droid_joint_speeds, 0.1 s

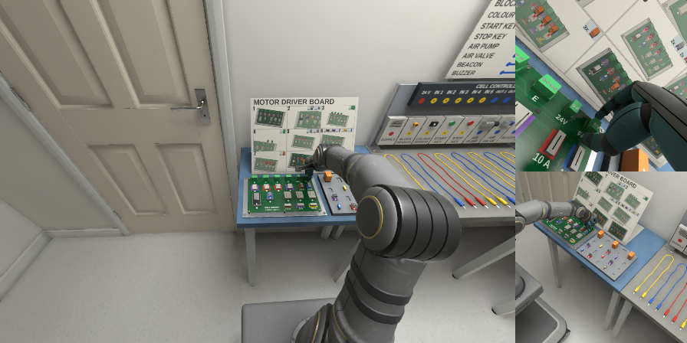R joints 31 16 23 102 -9 24 2, 556 -74 36, 2 -1 -100, 99 -10 3, 13, tips 13 21 104, 13 57 105, 6 37 57. Torso joints 370. Base. Camera 23 153 549, 74 -5 -67, -6 -100 0

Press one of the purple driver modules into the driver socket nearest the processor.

[-0.20, -0.14, -0.20, 0.03, -0.21, 0.00, 0.47, 0.87, 0.000, 0.000, 0.000, 0.000, 0.000, 0.000, 0.000, -0.004, 0.024, 0.000, 0.000, 0.000, 0.00]
